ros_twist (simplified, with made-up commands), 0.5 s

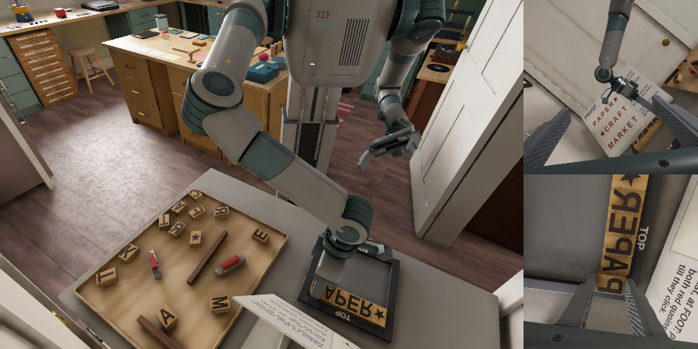R 636 -68 881, -3 -7 -100, 90 -43 0, 44. L 360 129 1059, 83 -54 15, -32 -67 -67, 128. Base. Camera 968 -223 1530, -75 1 -66, 0 100 2

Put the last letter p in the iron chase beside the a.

right_twist: {linear: {x: 0.007, y: -0.007, z: -0.008}, angular: {x: 0.00, y: 0.00, z: 0.00}}
right_gripper: {position: 0.034}
left_twist: {linear: {x: 0.000, y: 0.000, z: 0.000}, angular: {x: 0.00, y: 0.00, z: 0.00}}
left_gripper: {position: 0.128}
cmd_vel: {linear: {x: 0.000, y: 0.000}, angular: {z: 0.000}}
